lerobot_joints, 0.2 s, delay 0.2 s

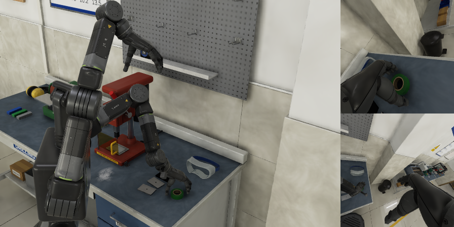R joints 168 -12 -100 26 123 -115 42, 299 52 706, 0 0 -100, 100 0 0, 96, tips 15 -12 123, 21 106 124, 4 106 125, -13 107 122, -28 104 102. L joints -66 145 33 117 35 -49 116, 464 203 24, 0 0 -100, -100 -7 0, 87, tips 15 4 124, 21 -97 125, 4 -98 125, -12 -99 122, -28 -99 105. Torso joints 281. Camera 242 -1190 1152, 11 89 -45, 99 -12 2
{"right_j1.pos": 167.8, "right_j2.pos": -12.1, "right_j3.pos": -99.6, "right_j4.pos": 26.0, "right_j5.pos": 123.2, "right_j6.pos": -115.3, "right_j7.pos": 42.5, "right_grip.pos": 100, "right_thumb_x.pos": 14.9, "right_thumb_y.pos": -12.0, "right_thumb_z.pos": 123.1, "right_index_x.pos": 21.1, "right_index_y.pos": 105.6, "right_index_z.pos": 124.2, "right_middle_x.pos": 3.9, "right_middle_y.pos": 106.3, "right_middle_z.pos": 125.3, "right_ring_x.pos": -12.6, "right_ring_y.pos": 106.7, "right_ring_z.pos": 121.6, "right_little_x.pos": -28.2, "right_little_y.pos": 104.3, "right_little_z.pos": 102.2, "left_j1.pos": -66.2, "left_j2.pos": 145.0, "left_j3.pos": 33.2, "left_j4.pos": 117.4, "left_j5.pos": 34.6, "left_j6.pos": -49.0, "left_j7.pos": 116.4, "left_grip.pos": 91, "left_thumb_x.pos": 15.2, "left_thumb_y.pos": 4.5, "left_thumb_z.pos": 124.4, "left_index_x.pos": 21.0, "left_index_y.pos": -97.4, "left_index_z.pos": 125.5, "left_middle_x.pos": 4.1, "left_middle_y.pos": -98.1, "left_middle_z.pos": 125.2, "left_ring_x.pos": -12.4, "left_ring_y.pos": -98.8, "left_ring_z.pos": 121.6, "left_little_x.pos": -28.3, "left_little_y.pos": -99.1, "left_little_z.pos": 105.1, "t1.pos": 280.8}

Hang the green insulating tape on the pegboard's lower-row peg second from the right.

{"right_j1.pos": 167.7, "right_j2.pos": -11.8, "right_j3.pos": -99.2, "right_j4.pos": 26.7, "right_j5.pos": 123.0, "right_j6.pos": -115.1, "right_j7.pos": 42.9, "right_grip.pos": 100, "right_thumb_x.pos": 14.9, "right_thumb_y.pos": -12.0, "right_thumb_z.pos": 123.1, "right_index_x.pos": 21.1, "right_index_y.pos": 105.6, "right_index_z.pos": 124.3, "right_middle_x.pos": 3.9, "right_middle_y.pos": 106.3, "right_middle_z.pos": 125.3, "right_ring_x.pos": -12.6, "right_ring_y.pos": 106.7, "right_ring_z.pos": 121.6, "right_little_x.pos": -28.2, "right_little_y.pos": 104.3, "right_little_z.pos": 102.2, "left_j1.pos": -66.2, "left_j2.pos": 146.8, "left_j3.pos": 31.1, "left_j4.pos": 116.9, "left_j5.pos": 32.8, "left_j6.pos": -48.0, "left_j7.pos": 119.7, "left_grip.pos": 91, "left_thumb_x.pos": 15.2, "left_thumb_y.pos": 4.6, "left_thumb_z.pos": 123.9, "left_index_x.pos": 21.0, "left_index_y.pos": -97.6, "left_index_z.pos": 125.5, "left_middle_x.pos": 4.1, "left_middle_y.pos": -97.6, "left_middle_z.pos": 125.2, "left_ring_x.pos": -12.5, "left_ring_y.pos": -98.6, "left_ring_z.pos": 121.6, "left_little_x.pos": -28.2, "left_little_y.pos": -99.2, "left_little_z.pos": 105.5, "t1.pos": 281.5}
